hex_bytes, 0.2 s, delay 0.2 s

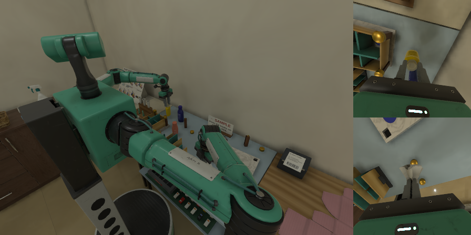R 93 657 537, -12 99 3, 54 9 -83, 3. L -113 640 1139, 4 100 -4, 67 0 74, 28. Base. Camera 772, -3 56 83, 100 6 0

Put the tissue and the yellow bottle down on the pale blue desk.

7CC96C94D79985D73EF728027FE82F800800800FFF800800800
